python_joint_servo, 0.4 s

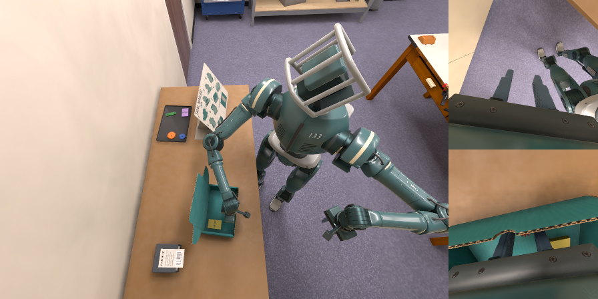R joints 64 16 -88 74 -113 78 -64, 490 -54 22, 1 0 -100, 83 55 1, 32. L joints 75 83 -66 136 -85 97 23, 302 309 256, 0 0 -100, -50 -87 0, 36. Torso joints 504. Base. Camera 638 69 1135, -34 -32 -88, -64 76 -3
right.servo_j([1.123, 0.284, -1.534, 1.284, -1.965, 1.360, -1.121])
right.gripper.move(0.032)
left.servo_j([1.306, 1.446, -1.151, 2.372, -1.482, 1.701, 0.403])
left.gripper.move(0.036)
torso.move(0.504)
base.move(0.000, 0.000, 0.000)

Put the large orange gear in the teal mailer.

right.servo_j([1.119, 0.283, -1.536, 1.280, -1.967, 1.353, -1.123])
right.gripper.move(0.044)
